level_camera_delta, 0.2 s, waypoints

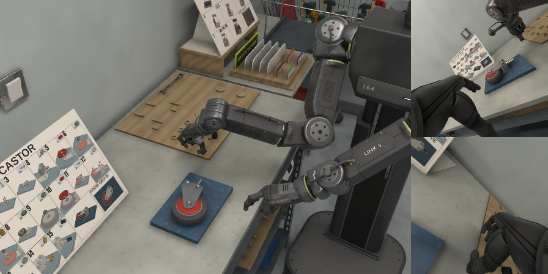R -40 873 1066, 9 99 5, -80 4 60, 24, tips 13 14 91, 13 64 92, 5 37 62, -9 33 55, -18 33 50. L 152 822 764, -29 96 3, 95 29 -11, 81, tips 13 10 103, 20 -86 105, 5 -90 106, -8 -34 55, -18 -33 50. Base. Camera 938, 0 61 79, 100 0 0

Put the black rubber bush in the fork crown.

R553498608535515474501t499500500i500500500m500500500l500500500 L500500500500500500499t500500500i500497499m500500500r500500500l500500499 B500500500
